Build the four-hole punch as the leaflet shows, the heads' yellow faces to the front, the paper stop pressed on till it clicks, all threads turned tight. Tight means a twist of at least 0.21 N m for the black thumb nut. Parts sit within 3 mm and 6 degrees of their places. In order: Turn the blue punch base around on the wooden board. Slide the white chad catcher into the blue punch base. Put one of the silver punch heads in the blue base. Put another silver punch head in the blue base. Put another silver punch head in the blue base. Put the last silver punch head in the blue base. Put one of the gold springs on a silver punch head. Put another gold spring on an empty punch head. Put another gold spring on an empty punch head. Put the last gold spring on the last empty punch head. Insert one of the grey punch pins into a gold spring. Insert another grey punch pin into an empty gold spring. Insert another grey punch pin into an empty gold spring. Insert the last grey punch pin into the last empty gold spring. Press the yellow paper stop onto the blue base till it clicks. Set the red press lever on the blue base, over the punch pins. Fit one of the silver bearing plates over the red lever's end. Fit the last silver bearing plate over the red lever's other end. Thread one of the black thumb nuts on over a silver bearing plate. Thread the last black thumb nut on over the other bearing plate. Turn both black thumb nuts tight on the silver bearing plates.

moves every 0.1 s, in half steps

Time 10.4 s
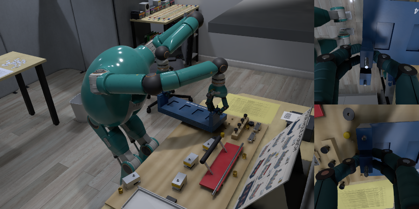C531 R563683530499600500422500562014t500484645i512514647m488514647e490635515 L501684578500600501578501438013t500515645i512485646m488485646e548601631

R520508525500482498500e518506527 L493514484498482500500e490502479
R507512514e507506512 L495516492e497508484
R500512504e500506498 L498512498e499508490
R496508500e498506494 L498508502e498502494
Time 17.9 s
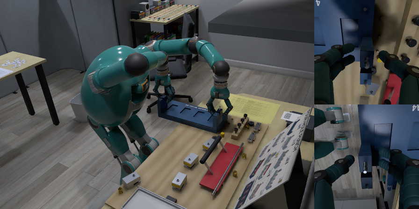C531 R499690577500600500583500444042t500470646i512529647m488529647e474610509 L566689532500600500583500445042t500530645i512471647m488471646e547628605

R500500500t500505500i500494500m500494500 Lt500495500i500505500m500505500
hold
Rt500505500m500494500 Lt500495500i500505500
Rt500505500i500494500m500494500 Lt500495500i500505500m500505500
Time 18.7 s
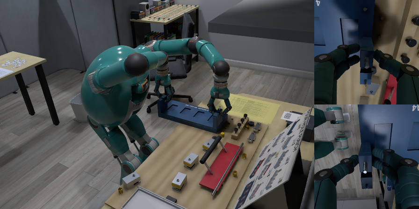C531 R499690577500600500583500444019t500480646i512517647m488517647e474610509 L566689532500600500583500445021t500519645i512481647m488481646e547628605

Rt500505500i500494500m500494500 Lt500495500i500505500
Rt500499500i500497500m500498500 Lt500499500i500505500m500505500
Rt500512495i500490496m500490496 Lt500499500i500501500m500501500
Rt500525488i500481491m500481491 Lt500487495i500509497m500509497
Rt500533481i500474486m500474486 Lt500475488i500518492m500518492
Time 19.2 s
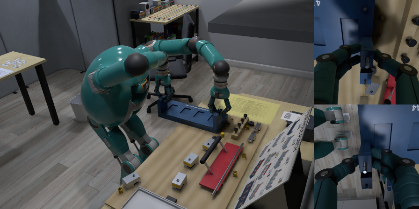C531 R499690577500600500583500444014t500483645i512514647m488514647e474610509 L566689532500600500583500445015t500516645i512484647m488484646e547628605

Ri500475487 Lt500467481i500525488m500525488
R500492500 L500494500
R500480500t500532482 L500486500i500526487m500525488
R498470496500496500500m500475487 L502476504498496500500
R493464488500490500500 L505468510498490500500
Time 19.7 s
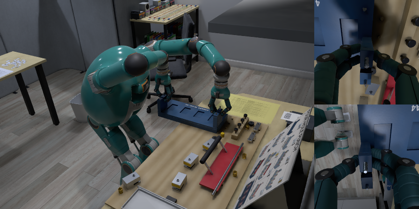C531 R499688576500600500583500445014t500483645i512514647m488514647e473609509 L567689532500600500584500446013t500515645i512485646m488485646e547628605

R484470475500484500500e466488476 L507466518498482500500
R475468464500476500500 L508466525500474498500
R472474452500468500500 L509474535500468498500
R470484446500462500500 L507482544500462500500
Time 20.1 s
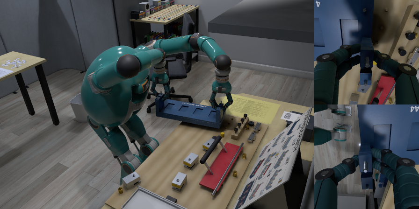C531 R494683569500600500592500460014t500483645i512513647m488513646e465608502 L569684537500600500592500461013t500516645i512485646m488485646e550624610

R472492440500458500500 L506492552500458500500
R477492437500456500500 L502492552500458500500e520476553
R485492433500456500500 L500490554500458500500e516472549
R493492432500458500500 L498490552500456500500e514476551
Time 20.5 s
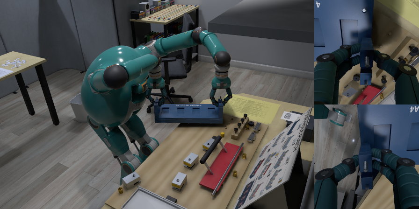C531 R490683555500600500600500491014t500483645i512513647m488514647e453614491 L570684548500600500600500492013t500516645i512485646m488485646e555620622

R501492430500458500500 L498490550500456500500e511478547
R509492429500458500500 L497492548502458500500e507480544
R517492429500456500500 L495490546502458500500e505480540
R523492428498456500500 L493490543500458500500e505484540
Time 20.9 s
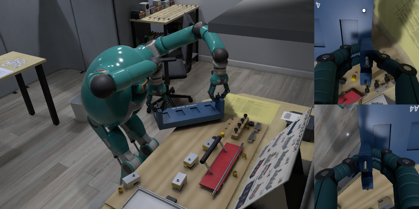C531 R492683540500600501597499523014t500483645i512513647m488514647e441619484 L570684558500600500597500524013t500515645i512485646m488485646e557616632

R529492430498458500500 L493490539500458500500e501482536
R533490431500460500500 L491490537502458500500e498482532
R537490433500460502500 L488490533502458500500e496480530
R541490433498458502500 L486490531500460500500e496480526
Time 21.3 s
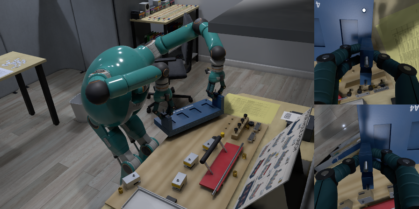C531 R499683525500600501586499551014t500483645i512514647m488514647e437624482 L568684566500600500585500553013t500515645i512485646m488485646e557613639

R547492434498458500500 L484490527500460500500e498486524
R550492436500460500500 L483492521502460500500e495486516
R550494440500464500500 L485492515502464500500e495488508
R548496444498468500500 L488494507502468500500e494490502
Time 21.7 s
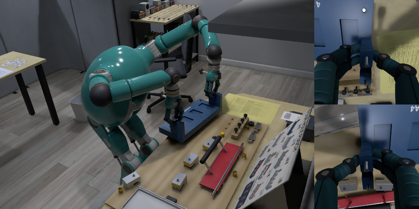C531 R511684511500600502567499574014t500484645i512514647m488515647e441627482 L564684569500600500567500575013t500515645i512484647m488485646e557610643

R541500455498476500500 L494500502500476500500e498496496
R530506466498484500500t500530483i500473486m500472486 L498508500500484500500
R518510479498490500500 L500512500502490500500
R505510490 L500514502
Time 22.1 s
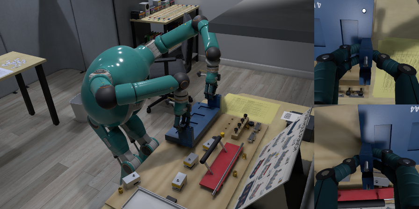C531 R518687503500600501556499583014t500484645i512515647m488515647e446629482 L563687569499600500555501583013t500515645i512484647m488484646e557610641

R498508496 L502510504
R496508500 L500508506
R494506502 L500506506
hold
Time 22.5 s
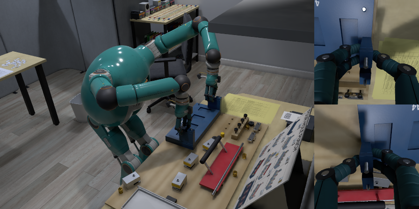C531 R519688503501600501556499583013t500484645i512514647m488515647e446630482 L564689568500600499555501584013t500515645i512484647m488484646e557611641

hold
R494504500
hold
R494514500t500516493i500486494m500485494 L498514506502500500500t500484493i500514495m500514495
R494516500t500499500i500499500m500499500 Lt500501500i500501500m500501500
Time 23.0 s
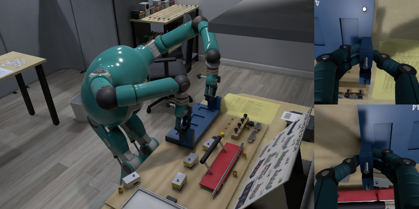C531 R519689503501600501556499583014t500484645i512515646m488515647e446631482 L563689568500600499555501584014t500515645i512484647m488484646e557611641

Rt500498500i500501500m500501500 L500514506t500501500i500499500m500499500
Rt500497500i500502500m500502500 Lt500503500i500498500m500498500
Rt500497500i500503500m500503500 Lt500503500i500497500m500497500
Rt500492500i500508499m500508499 Lt500509500i500493499m500493499
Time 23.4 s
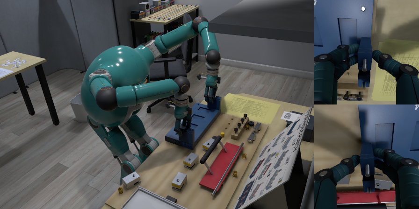C531 R518690503501600501556499583021t500481645i512519647m488519647e446631482 L564691569500600500555500584021t500518645i512480647m488480647e557612641

Rt500490500i500513499m500513499 Lt500512500i500488499m500488499
Rt500491500m500511499
R500488502i500506500m500506500e502488504 L500488500i500494500m500494500
R500464502m500501500e500478506 L500466500i500499500m500499500
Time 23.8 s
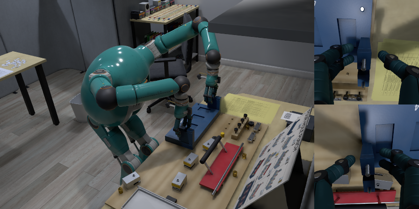C531 R518689503500600500556500583042t500471645i512530646m488530646e446630482 L564689569500600500555500584042t500529645i512470646m488470646e557612641

R500438502 L500440500
R500422500 L500422500
R500424500 L500422500e482468507
R500436500 L500438500
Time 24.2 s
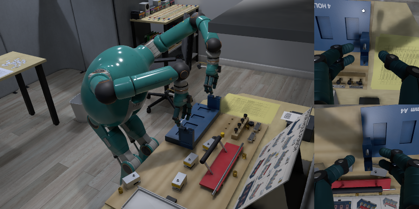C531 R518673503500600500556499583042t500471645i512529646m488529646e446625484 L564674569500600500555500584042t500530645i512470646m488471646e555606643

R500460502 L500460500
R502482500
L500496500
R500500500
hold
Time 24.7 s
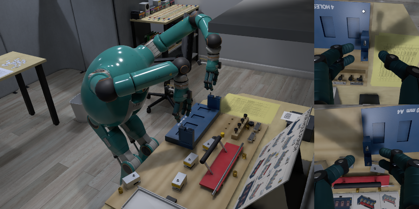C531 R518670503500600500556500583042t500471645i512529646m488529646e446623485 L564670569500600500555500583042t500530645i512470646m488471646e553604643

B500498500
B500494500
B500487500
B500479500
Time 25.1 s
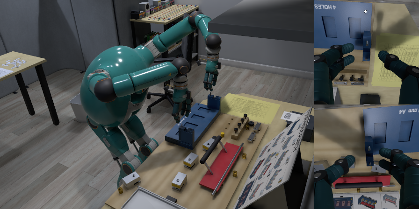C531 R517670501500600500556500583042t500471645i512529646m488529646e445623482 L562670567499600500555500584042t500530645i512470646m488471646e552604641

B499473500
B499469499
B499467499
B500466500
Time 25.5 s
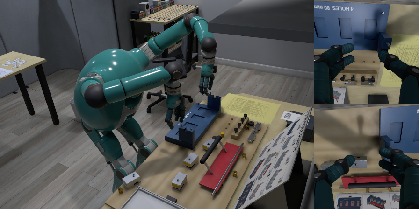C531 R509670490500600500556500583042t500471645i512529646m488529646e437623472 L555670556500600500555500583042t500530645i512470646m488471646e545604630

B500467500
B500469500
B499473500
B499479500
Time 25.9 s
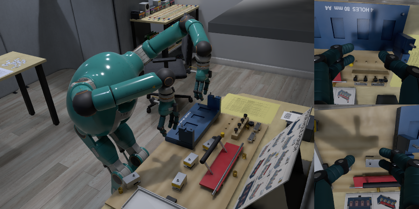C531 R501670479500600500556500583042t500471645i512529646m488529646e430623461 L547670545500600500555500583042t500530645i512470646m488471646e537604619

B500485500
B500492500
hold
hold
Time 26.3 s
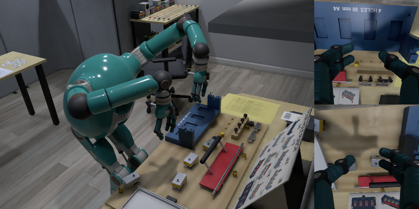C531 R499670475500600501556499583042t500471645i512529646m488529646e427623457 L545670541500600500555500583042t500530645i512470646m488471646e535604616

hold
hold
hold
hold
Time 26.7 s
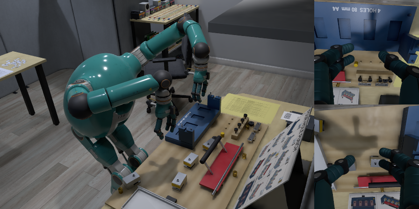C531 R499670476500600500556500583042t500471645i512529646m488529646e427623458 L545670542500600500555500583042t500530645i512470646m488471646e535604616

hold
R499506490500518500500t500501500i500498500m500498500 L502502524500518500500t500506500i500496500m500495500
R500512478500538500500t500504499i500496499m500496499 L503506548500538500500t500514500i500487500m500487500
R502516468500554500500t500501500i500498500m500498500 L505510568500554500500t500516500i500484500m500484500
